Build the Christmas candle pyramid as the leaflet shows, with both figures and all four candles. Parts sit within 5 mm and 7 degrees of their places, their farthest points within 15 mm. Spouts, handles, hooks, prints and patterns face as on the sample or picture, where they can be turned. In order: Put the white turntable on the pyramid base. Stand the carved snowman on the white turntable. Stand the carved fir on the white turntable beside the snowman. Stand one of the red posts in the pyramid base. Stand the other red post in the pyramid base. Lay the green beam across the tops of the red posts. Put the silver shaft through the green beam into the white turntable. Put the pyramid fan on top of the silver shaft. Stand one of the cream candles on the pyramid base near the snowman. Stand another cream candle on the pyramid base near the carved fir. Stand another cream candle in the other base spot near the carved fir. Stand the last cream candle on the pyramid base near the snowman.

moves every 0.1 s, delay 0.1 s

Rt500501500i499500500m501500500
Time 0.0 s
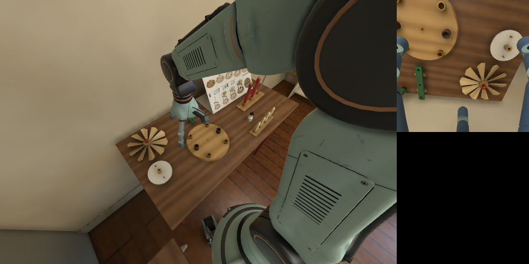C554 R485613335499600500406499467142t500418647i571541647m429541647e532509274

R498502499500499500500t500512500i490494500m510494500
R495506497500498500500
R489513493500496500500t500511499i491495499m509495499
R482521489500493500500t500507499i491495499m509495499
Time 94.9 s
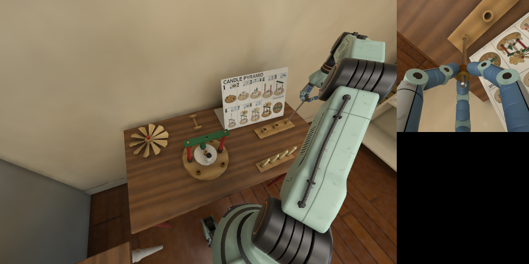C554 R636622391500600500440501580012t500486646i513507646m488507647e587552319

R500489500
hold
hold
hold
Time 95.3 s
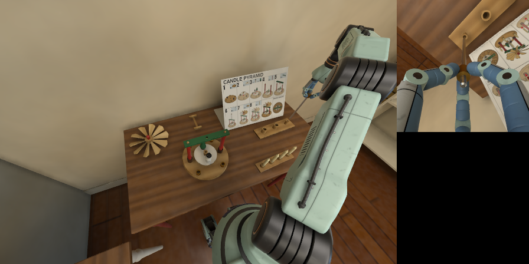C554 R636619391500600499440501580012t500486646i513507646m488507647e587552319

R495497497
R488494494500499500500
R476489490500497500500
R466486486500496500500
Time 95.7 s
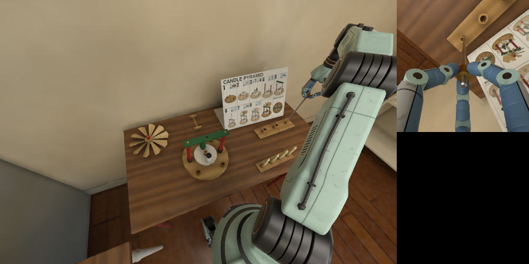C554 R628616387500600500438501578012t500486646i513507646m488507647e583544316

R459483483500496500500
R455482481500495500500
R454481481500494500500
R455480481500494500500
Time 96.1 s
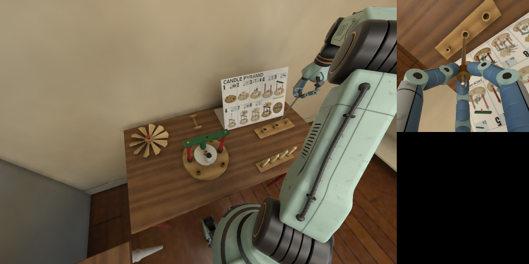C554 R611609380501600500433500574012t500486646i513507646m488507646e569528306

R455480481500494500500
R455481481500494501500
R456481482499494501500
R456480483499494500500
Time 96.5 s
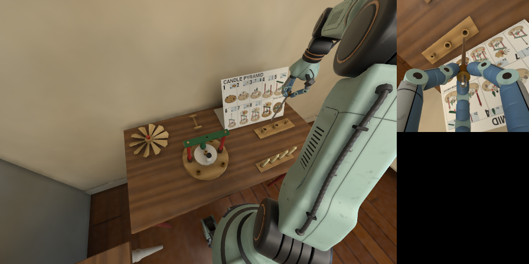C554 R591601372501600501426500567012t500486646i513507646m488507646e558517294

R455479483500494500500
R456479483500494501500
R456478483499494501500
R456479483499494500500
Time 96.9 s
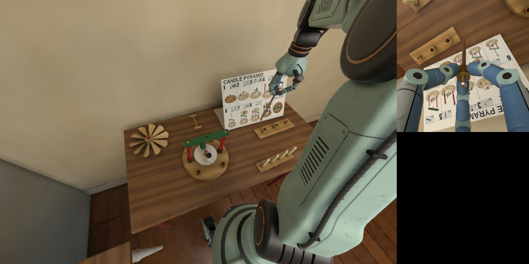C554 R572591364501600501420500560012t500486646i513507646m488507647e549511282

R455480483500494500500
R455481482500494500500
R455482481499494501500t500511494i483492490m516492490
R456483480499494501500
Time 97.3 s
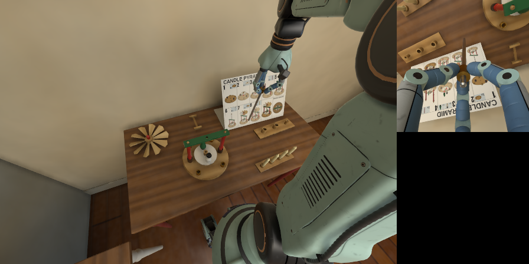C554 R552583356502600501415501553012t500486646i513507646m488507646e543507270

R455484480500495500500
R454486479500495500500
R454487478500496501500
R455488478500497501500
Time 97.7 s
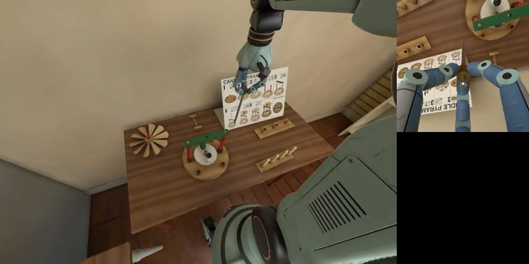C554 R532577347502600502411501546012t500486646i513507646m488507646e542505260

R456489478499498501500
R458490478
R462492481
R468495484
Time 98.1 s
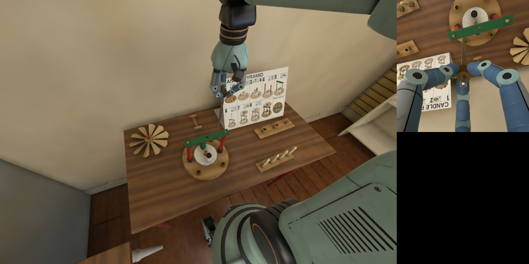C554 R513572337502600501410501545012t500486646i513507646m488507646e544505256

R479497490
R487499494
R494500497
hold
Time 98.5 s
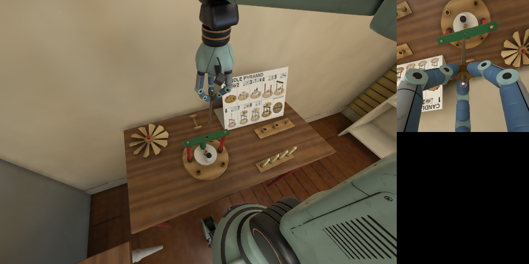C554 R507572333502600501411501545012t500486646i513507646m488507646e544505255

hold
hold
R500506500
R499513499
R498518499
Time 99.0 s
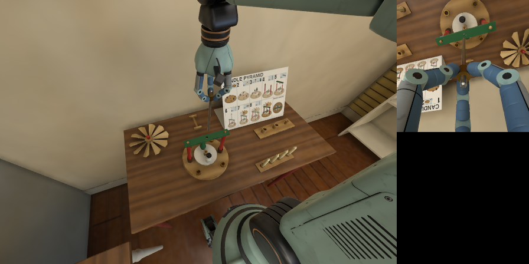C554 R507574333501600501411501545012t500486646i513507646m488507646e544505256

R499521499
R500517500
R500511500
R500507500
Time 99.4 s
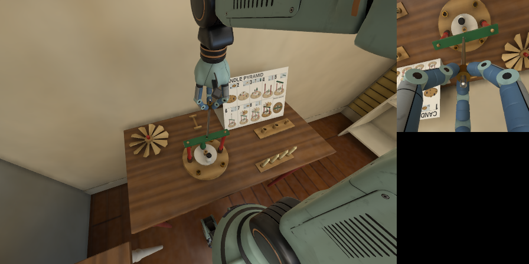C554 R506581333501600501411501545012t500486646i513507646m488507646e544505256

R500507500
R500506500
R500505500
hold
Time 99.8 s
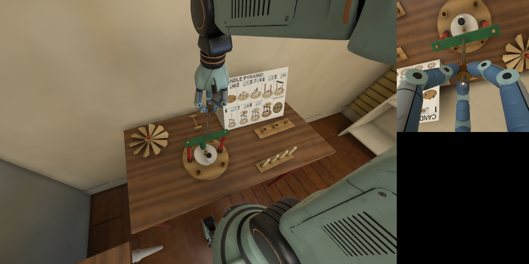C554 R506584333501600501411501545012t500486646i513507646m488507646e544505257

hold
hold
R500509500
R500520500
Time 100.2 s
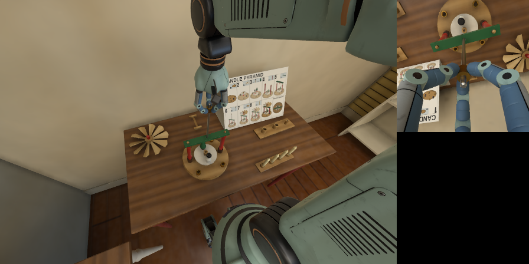C554 R506585333501600501411501545012t500486646i513507646m488507646e544505257

R500530501
R500538500
R499542500
R499540500
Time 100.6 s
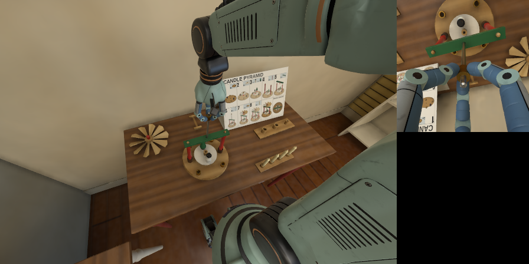C554 R506600333501600500411501545012t500486646i513507646m488507646e541505262

R500535500
R500527500
R500519500
R500512500
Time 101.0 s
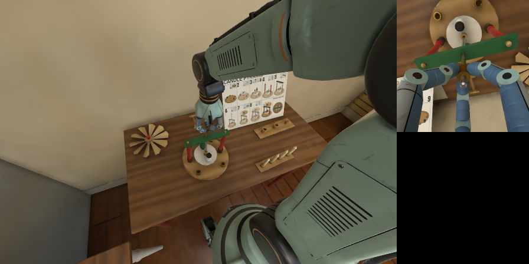C554 R506614333501600500411501545012t500486646i513507646m488507646e538507267

R500509500i482492489m516492491
R500507500
R500505500
hold
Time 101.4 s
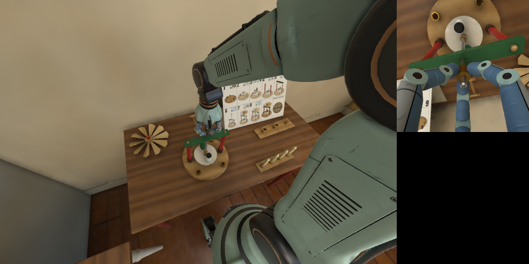C554 R506618334501600501411501545012t500486646i513507646m488507646e538507269

R500500500
hold
R500500500
R500505500
R500510500
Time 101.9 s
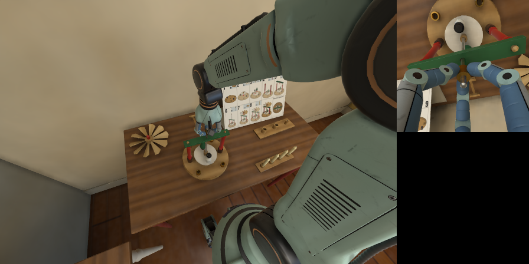C554 R506619334501600501411501545012t500486646i513507646m488507646e537507269

R500513500
R500514500
R500512500
R499509500
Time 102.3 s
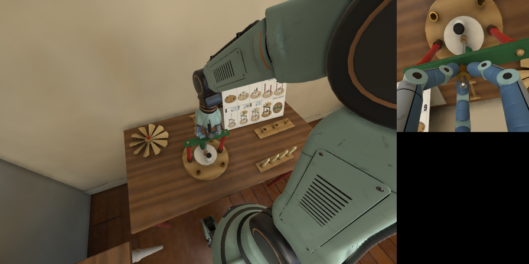C554 R506623334501600501411501545012t500486646i513507646m488507646e536508272

R499506501
R499504502
R499504503
R499504503
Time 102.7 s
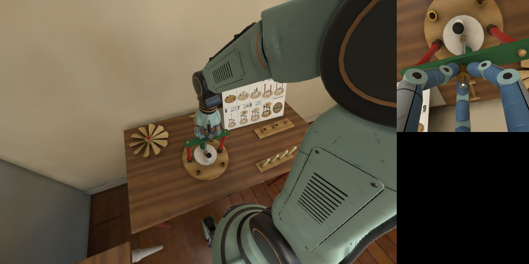C554 R506624335501600501411501545012t500486646i513507646m488507646e536508273

R500504502
hold
R500504499
R501504498
R501504498
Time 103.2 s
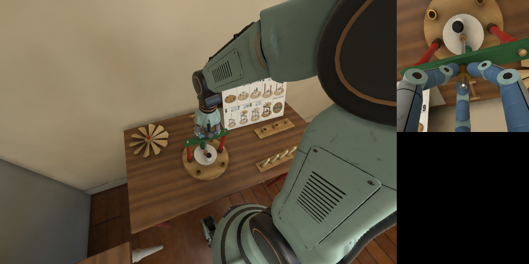C554 R506624335501600501411501545012t500487646i513507646m488507646e536508273

hold
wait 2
R500502500t500505498i491496496m509496496
R500501500t500501500i499500500m501500500
R500498500t500498500i502501500m498501500
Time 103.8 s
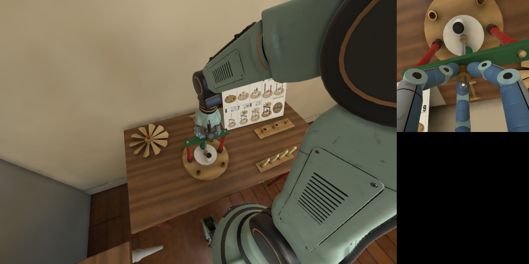C554 R506623334501600501411501545013t500486646i513508646m488507647e536508272

R500494500t500496500i503502500m497502500
R499487500t500491499i507504499m491505499
R498480500500499501500t500490500i508504500
R495474500t500494501i505503501m494504500
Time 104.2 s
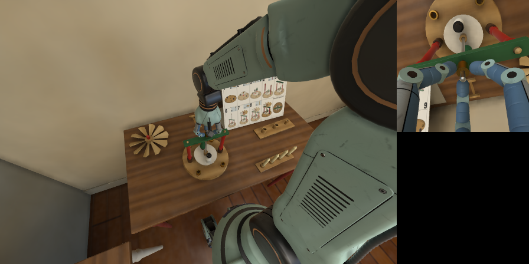C554 R505616334501600501410500544031t500476646i521512646m480512646e537507269

R490472501
R483482501
R477495502500499500500
R468510505t500499500
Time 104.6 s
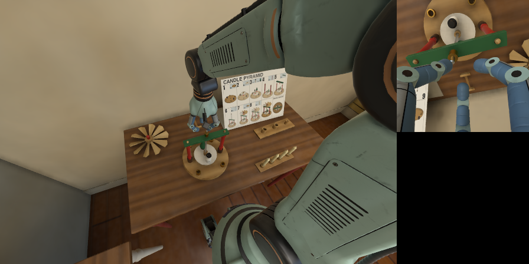C554 R496611335501600501410500543034t500476647i522513647m478513646e537507268

R461521507500499500500
R459528509500499500500
R459530510500498501500
R459530512
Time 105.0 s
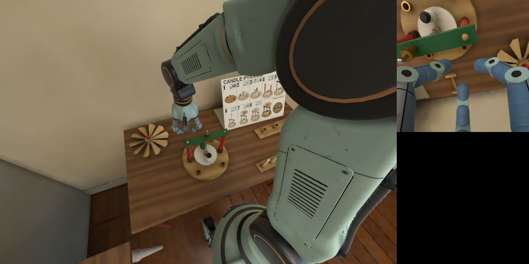C554 R481621338501600500409501542034t500475647i522513647m478513646e526512281

R460529513500499501500
R460528514
R459528516500498501500
R459527517
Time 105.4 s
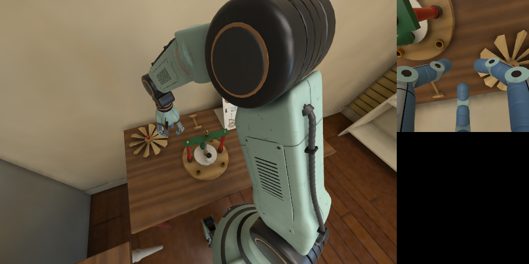C554 R463634345501600500408501540034t500475647i522513647m478513646e512523292

R459527517501499501500
R459526518501499501500
R459526519
R459525519500499501500
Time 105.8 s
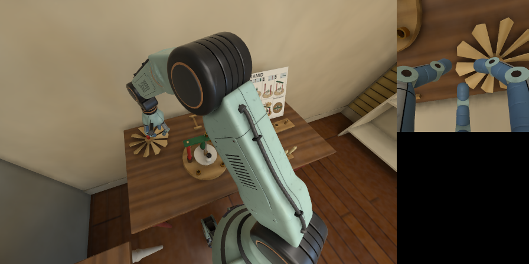C554 R445645352501600500408501539034t500475647i522513647m478513646e498538301

R460524519500498501500
R465521517
R472517514
R482511509
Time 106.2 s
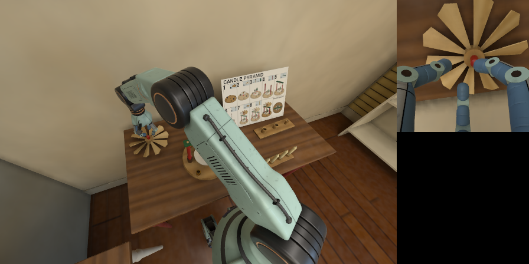C554 R429654359501600499407501537034t500475647i522513647m478513646e488555307

R489508505
R495504503
hold
hold
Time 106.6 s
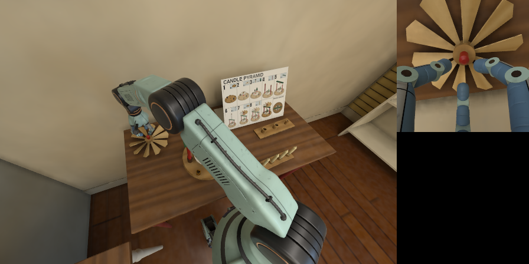C554 R426656361500600500407500537034t500475647i522513647m478513646e485559308

hold
R499507500501501500500
R498516500
R499524500
R500527500
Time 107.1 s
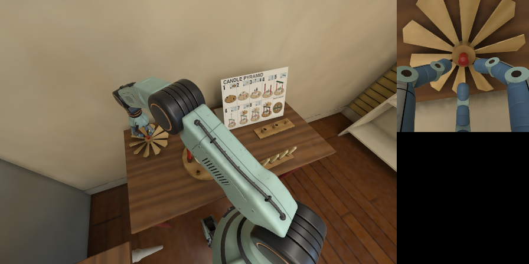C554 R426661361500600500407500538034t500475647i522513647m478513646e484562309

R500522500
R500514500
R500507500
hold
